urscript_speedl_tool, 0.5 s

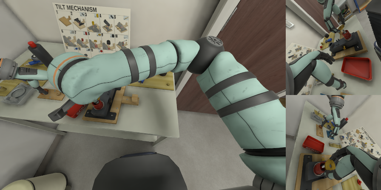R -174 310 183, 1 100 0, -63 1 77, 31, tips 13 16 104, 20 59 105, 5 60 105. L -349 331 231, 0 100 0, -88 0 -48, 65, tips 13 -1 105, 20 -78 106, 5 -78 105. Base. Head -6 42. Camera 441, 3 85 53, 100 -3 0

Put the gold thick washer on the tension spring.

speedl(in_tool([0.012, 0.002, 0.006, 0.00, 0.00, 0.00]), a=5) # right
rq_move(206) # right
set_thumb([0.000, -0.007, 0.002]) # right
set_index([0.000, 0.003, 0.001]) # right
set_middle([0.000, 0.003, 0.002]) # right
speedl(in_tool([0.000, -0.001, 0.000, 0.00, 0.00, 0.00]), a=5) # left
rq_move(49) # left
set_thumb([0.000, 0.000, 0.000]) # left
set_index([0.000, 0.000, 0.000]) # left
set_middle([0.000, 0.000, 0.000]) # left
set_base([0.000, 0.000, 0.000])
set_head([0.00, 0.00])
